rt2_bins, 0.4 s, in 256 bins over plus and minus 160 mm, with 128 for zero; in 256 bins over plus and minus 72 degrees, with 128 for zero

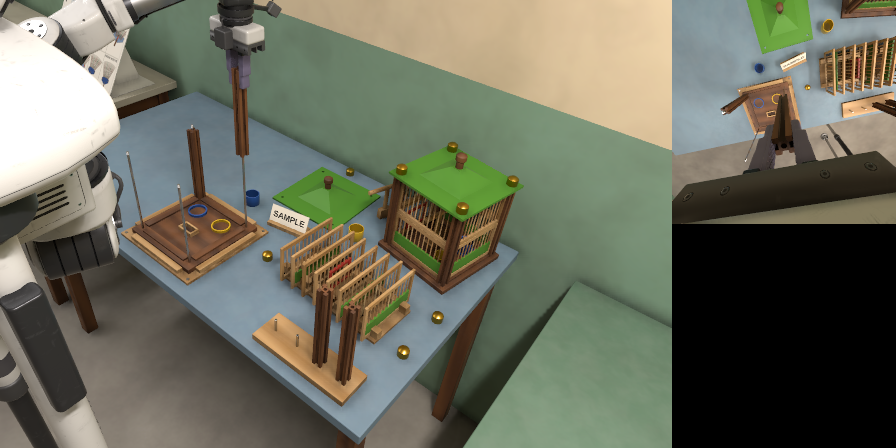R 721 183 419, 0 0 -100, -1 -100 0, 22. Base. Camera 13 -609 889, 63 46 -63, 63 -78 7

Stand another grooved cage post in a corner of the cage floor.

0 128 128 95 128 128 128 255 128 128 128
